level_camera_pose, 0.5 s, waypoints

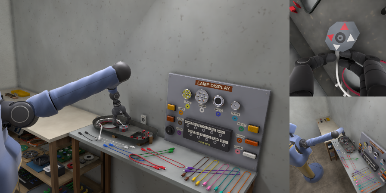R -138 792 1894, 25 96 10, -92 27 -28, 5, tips 0 -15 159, 15 13 161, -15 12 160. Base. Camera 832, 1 28 96, 100 -4 0
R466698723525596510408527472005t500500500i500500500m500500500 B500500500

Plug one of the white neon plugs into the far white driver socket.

R465698723525596509408527472000t500518487i500484491m500487492 B500500499
